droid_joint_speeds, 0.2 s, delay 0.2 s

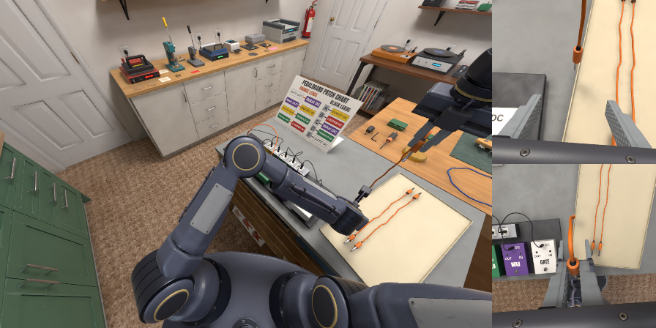R joints 0 0 4 71 -27 103 38, 377 -359 426, 10 -10 -99, -67 -74 1, 13. L joints -39 72 41 87 -107 50 86, 362 -341 107, 50 -50 -71, -71 -70 -1, 75. Torso joints 578. Base. Camera 49 7 688, 64 8 -77, 12 -99 0

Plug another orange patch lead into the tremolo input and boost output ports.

[0.00, 0.00, 0.00, 0.00, 0.00, 0.00, 0.00, 1.00, -0.01, 0.04, -0.01, -0.10, 0.03, -0.02, -0.08, 0.32, 0.000, 0.000, 0.000, 0.00]
